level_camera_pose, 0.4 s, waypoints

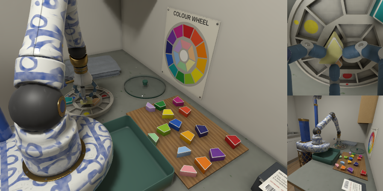R -266 554 779, 1 100 0, -16 0 99, 29, tips 0 -24 132, 19 10 132, -19 10 132. Base. Camera 614, 2 56 83, 100 -3 0
R434638445501600500484500599029t500500500i500500500m500500500 B500500500

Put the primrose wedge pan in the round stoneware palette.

R433639445501600500484500599014t500505497i495495496m505495497
